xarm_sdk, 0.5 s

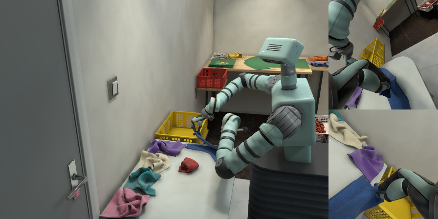R 511 -226 200, 3 0 -100, 100 -3 3, 0, tips 12 31 105, 18 42 105, 5 41 106. L 327 -107 201, 1 -3 -100, -47 88 -3, 0, tips 12 -31 105, 17 -40 105, 6 -40 105. Base. Camera 160 1434 997, 29 -89 -36, -95 -30 -3
right.set_servo_cartesian([510.8, -225.6, 200.0, 178.5, -0.1, 88.3])
right.set_gripper_position(0)
right.move_thumb(12.2, 31.4, 105.0)
right.move_index(17.6, 41.5, 105.3)
right.move_middle(5.1, 41.1, 105.8)
left.set_servo_cartesian([327.4, -106.6, 201.2, -178.2, -0.4, -151.8])
left.set_gripper_position(0)
left.move_thumb(11.7, -30.6, 104.9)
left.move_index(17.4, -39.9, 104.7)
left.move_middle(6.3, -39.6, 105.5)
base.move(0.0, 0.0, 0.0)

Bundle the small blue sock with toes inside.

right.set_servo_cartesian([517.8, -212.6, 178.1, 178.5, 0.0, 88.3])
right.move_thumb(15.4, 54.1, 95.2)
right.move_index(16.1, 27.5, 98.6)
right.move_middle(4.4, 33.3, 101.7)
left.set_servo_cartesian([334.3, -94.5, 178.9, -178.2, -0.4, -151.7])
left.move_thumb(14.9, -54.2, 94.9)
left.move_index(16.2, -27.8, 98.9)
left.move_middle(4.5, -31.7, 101.3)
base.move(0.0, -0.2, 0.0)
